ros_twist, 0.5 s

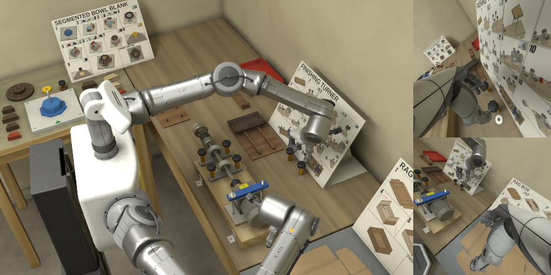R 477 -264 247, -22 12 -97, 89 43 -14, 89, tips 10 -2 134, 25 104 136, 6 104 135, -12 104 131. L 715 153 107, 0 1 -100, 14 -99 -1, 49, tips 13 -18 134, 26 -83 135, 6 -84 135, -11 -44 71. Base. Camera 127 -1173 1492, 14 73 -66, 96 -26 -9

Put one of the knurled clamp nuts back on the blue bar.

right_twist: {linear: {x: 0.000, y: 0.000, z: 0.000}, angular: {x: 0.00, y: 0.00, z: 0.00}}
right_gripper: {position: 0.089}
right_thumb: {thumb_x: 0.000, thumb_y: 0.000, thumb_z: 0.000}
right_index: {index_x: 0.000, index_y: 0.000, index_z: 0.000}
right_middle: {middle_x: 0.000, middle_y: 0.000, middle_z: 0.000}
right_ring: {ring_x: 0.000, ring_y: 0.000, ring_z: 0.000}
left_twist: {linear: {x: 0.002, y: 0.000, z: -0.025}, angular: {x: -0.01, y: 0.01, z: 0.00}}
left_gripper: {position: 0.049}
left_thumb: {thumb_x: 0.000, thumb_y: 0.000, thumb_z: 0.000}
left_index: {index_x: 0.000, index_y: 0.000, index_z: 0.000}
left_middle: {middle_x: 0.000, middle_y: 0.000, middle_z: 0.000}
left_ring: {ring_x: 0.000, ring_y: 0.000, ring_z: 0.000}
cmd_vel: {linear: {x: 0.000, y: 0.000}, angular: {z: 0.000}}
